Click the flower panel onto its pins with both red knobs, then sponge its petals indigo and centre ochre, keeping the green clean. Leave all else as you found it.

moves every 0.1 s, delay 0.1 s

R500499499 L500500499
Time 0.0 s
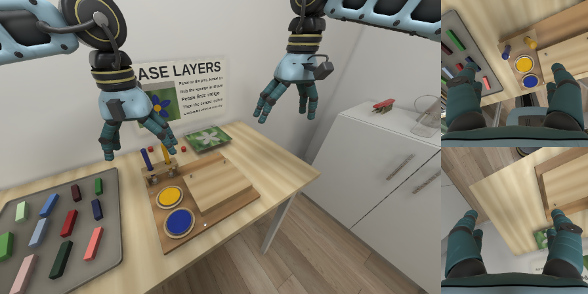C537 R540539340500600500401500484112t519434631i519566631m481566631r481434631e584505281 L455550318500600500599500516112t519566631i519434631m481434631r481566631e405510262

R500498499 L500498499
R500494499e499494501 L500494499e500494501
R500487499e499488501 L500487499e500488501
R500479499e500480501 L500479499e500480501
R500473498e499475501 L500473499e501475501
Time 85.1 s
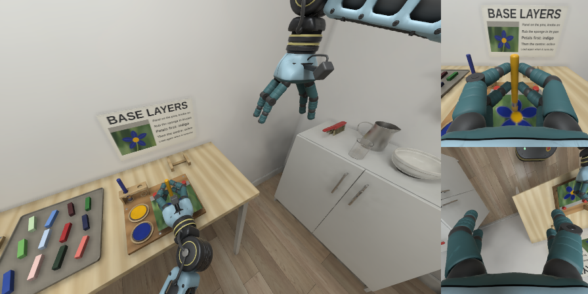C537 R540539340500600500401500484112t519434631i519566631m481566631r481434631e583505281 L455601330448500585585500552007t519512630i519489630m481489631r481512631e450624218

L445484521
L442489522
L442492521e474501517
L447497519
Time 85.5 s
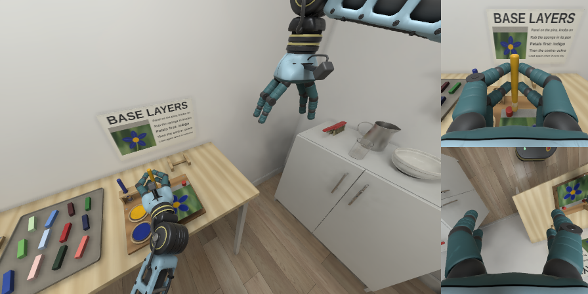C537 R540539340500600500401500484112t519434631i519566631m481566631r481434631e584505281 L438596337448500586586501552007t519512630i519489630m481489631r481512631e445624222

L455499516
L465502512
L475503508
L485502504
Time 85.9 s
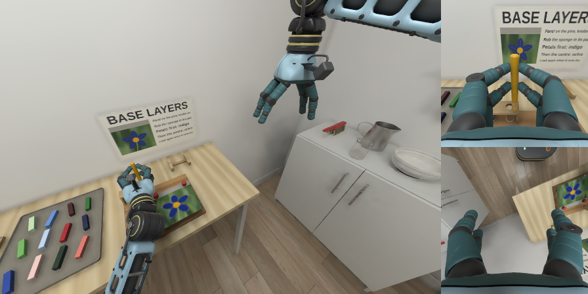C537 R540539340500600500401500484112t519434631i519566631m481566631r481434631e584505281 L423595343448500586586501552007t519512630i519489630m481489631r481512631e437624226

L493501501499500500500
hold
L499500499
hold
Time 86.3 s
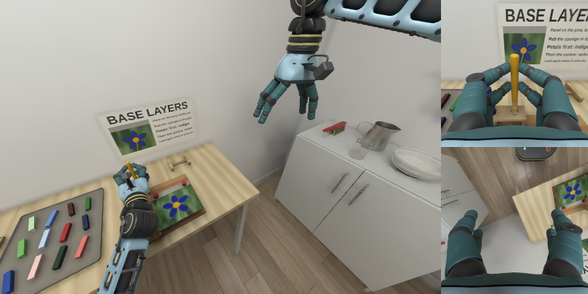C537 R540539340500600500401500484112t519434631i519566631m481566631r481434631e584505281 L419596344448500586586501552007t519512630i519489630m481489631r481512631e436624227

hold
L500502499
L500505499501500500500
L500509499
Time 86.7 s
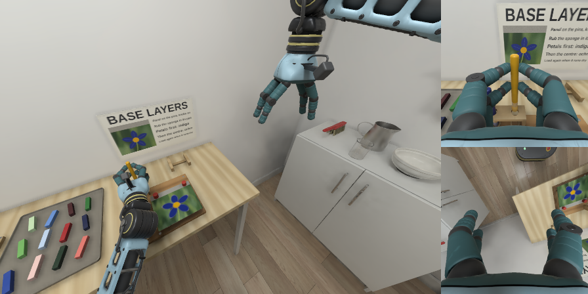C537 R540539340500600500401500484112t519434631i519566631m481566631r481434631e584505281 L419596344448501586586501552007t519512630i519489630m481489631r481512631e435624227

L500514499
L500520499e499500494
L500526499e499500493
L500528499
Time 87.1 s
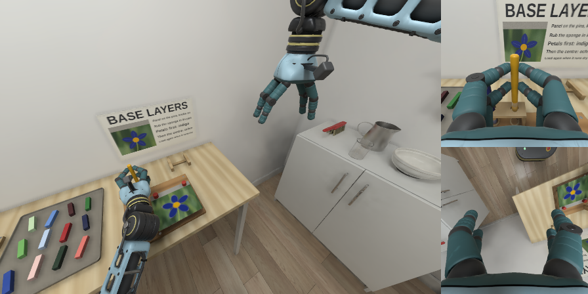C537 R540539340500600500401500484112t519434631i519566631m481566631r481434631e584505281 L419599344448500586586501552007t519512630i519489630m481489631r481512631e436624225

L500527499
L500521499
L500515499
L500509499
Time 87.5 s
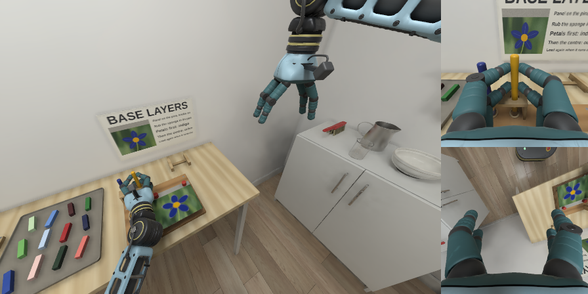C537 R540539340500600500401500484112t519434631i519566631m481566631r481434631e584505281 L419609344448500586585501552007t519512630i519489630m481489631r481512631e436624223

hold
Lm500523487r500478488
hold
hold
Lt500494498i500511496m500512495r500488495
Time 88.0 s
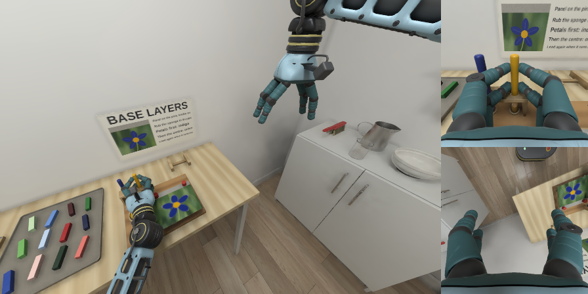C537 R540539340500600500401500484112t519434631i519566631m481566631r481434631e584505281 L419611344448500586586501552007t519512630i519489630m481489631r481512631e436624222

Lt500499500i500499500m500500501r500500501
Lt500502500i500498500m500498500r500502500
Lt500504500i500496500m500496500r500504500
Lt500508500i500493500m500491499r500507499
Lt500508500i500493500m500491499r500507499
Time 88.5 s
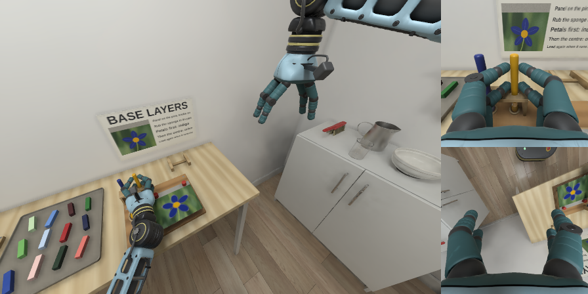C537 R540539340500600500401500484112t519434631i519566631m481566631r481434631e584505281 L419612344448500586586501552012t519514631i519486631m481486632r481515631e436624222

Lt500505500i500495500m500494500r500505500
hold
hold
hold
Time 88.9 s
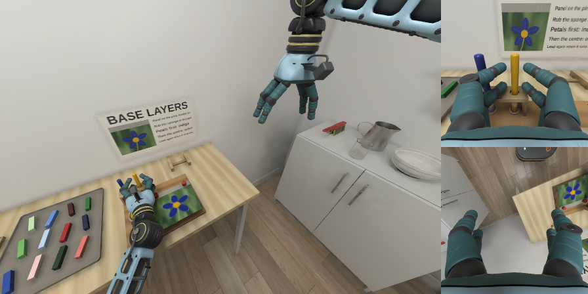C537 R540539340500600500401500484112t519434631i519566631m481566631r481434631e584505281 L419612344448500586586501552025t519521631i519480631m481479631r481521631e436624222

L502500495
L506500488
L511497480501500499500
L514493476
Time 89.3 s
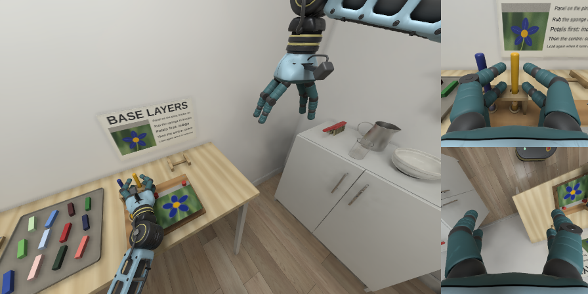C537 R540539340500600500401500484112t519434631i519566631m481566631r481434631e584505281 L419612343448500586586501552025t519521631i519479631m481479631r481521631e437624221

L515485474
L516475474e505498483
L514471476
L511472480
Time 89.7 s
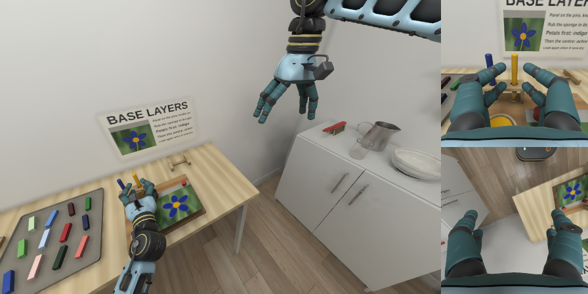C537 R540539340500600500401500484112t519434631i519566631m481566631r481434631e584505281 L424608335448500586586500552025t519521631i519479631m481479631r481521631e439624214

L507480486
L504488492
hold
hold
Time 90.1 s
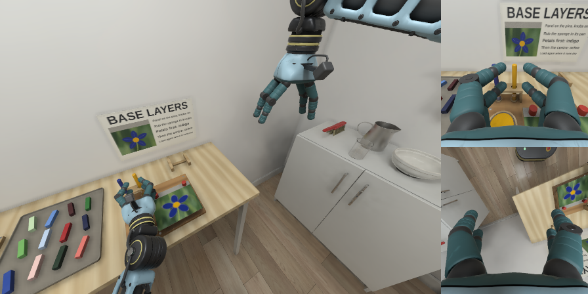C537 R540539340500600500401500484112t519434631i519566631m481566631r481434631e584505281 L427600330448500586586500552025t519521631i519479631m481479631r481521631e440623212

hold
hold
hold
hold
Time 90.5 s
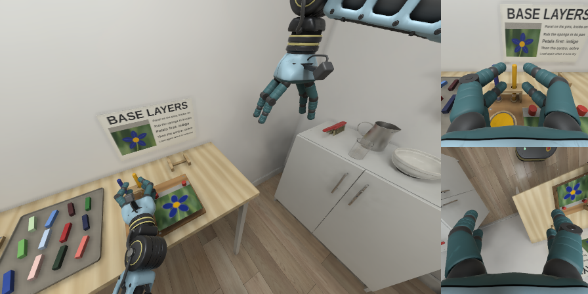C537 R540539340500600500401500484112t519434631i519566631m481566631r481434631e584505281 L428600330448500586586500552025t519521631i519479631m481479631r481521631e440623211

hold
hold
hold
hold
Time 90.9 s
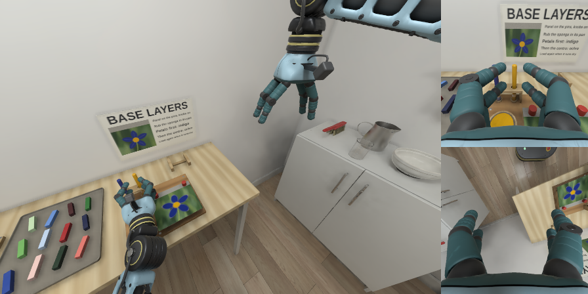C537 R540539340500600500401500484112t519434631i519566631m481566631r481434631e584505281 L428600330448500586586500552025t519521631i519479631m481479631r481521631e440623211

done
